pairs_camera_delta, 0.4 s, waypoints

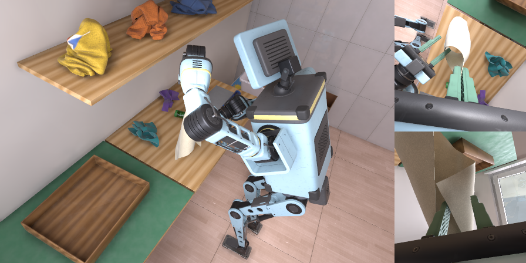R 13 -10 1264, -84 54 -9, 48 65 -59, 37. L -27 -140 1164, -10 71 69, -94 -29 16, 2. Base. Camera 1149, 10 -71 -69

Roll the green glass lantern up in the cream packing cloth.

R: position x=-2 y=+15 z=+15 | L: position x=+0 y=+0 z=+0 rotation rx=+0.0 ry=+0.0 rz=+0.0 grip=-2 | base forward=+0 left=+0 turn_left=+0.0
